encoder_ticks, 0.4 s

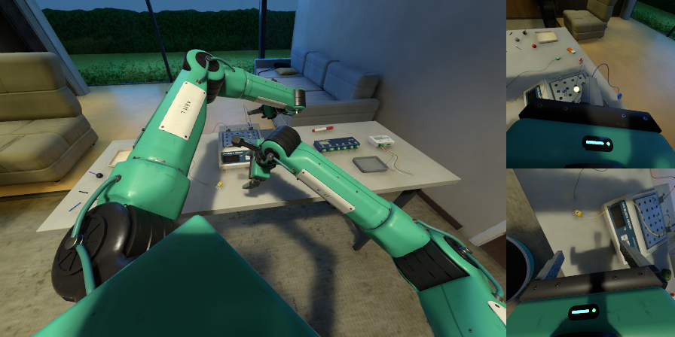R joints 72 -17 -73 88 -119 74 -36, 417 360 124, 6 61 -79, 71 54 46, 110. L joints 114 37 -137 70 -112 114 -55, 648 566 190, -32 87 -37, 94 33 -4, 0. Torso joints 517. Camera 117 60 514, 54 50 -67, 68 -74 0
2866,1855,1222,3045,699,2894,1636,110,3344,2469,490,2845,778,3351,1428,0,517

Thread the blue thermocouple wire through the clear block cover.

2865,1855,1221,3046,696,2893,1638,110,3318,2474,477,2800,754,3311,1418,0,517
